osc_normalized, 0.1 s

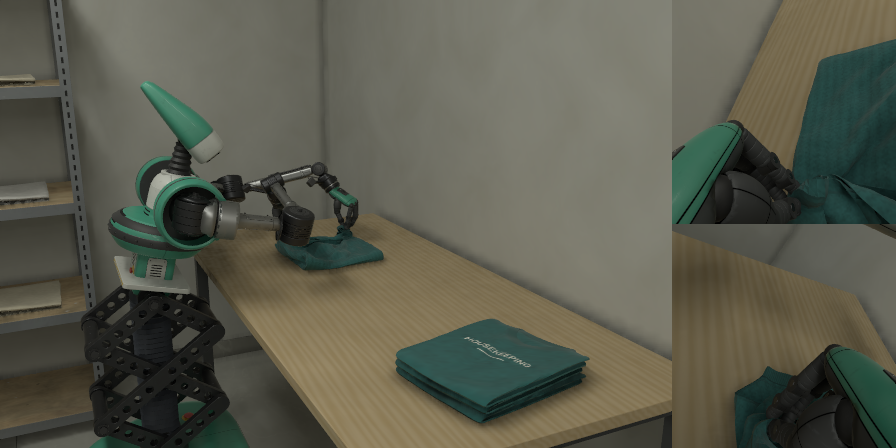R 456 179 69, 0 1 -100, 64 77 1, 0, tips 15 37 123, 22 48 125, 5 46 125, -13 47 122, -28 49 109. L 685 149 70, 2 -2 -100, -65 76 -2, 0, tips 14 -34 124, 21 -49 125, 2 -49 127, -13 -47 122, -28 -49 109. Base. Camera -236 -2022 707, 36 90 -26, 92 -38 -2

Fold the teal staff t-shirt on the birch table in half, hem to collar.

[0.000, 0.007, -0.031, 0.000, 0.000, 0.000, 1.00, 0.000, 0.000, 0.000, 0.000, 0.000, 0.000, 0.000, 0.000, 0.000, 0.000, 0.000, 0.000, 0.000, 0.000, 0.000, 0.003, 0.008, -0.037, 0.000, 0.000, 0.000, 1.00, 0.000, 0.000, 0.000, 0.000, 0.000, 0.000, 0.000, 0.000, 0.000, 0.000, 0.000, 0.000, 0.000, 0.000, 0.000, 0.000, 0.000, 0.000]
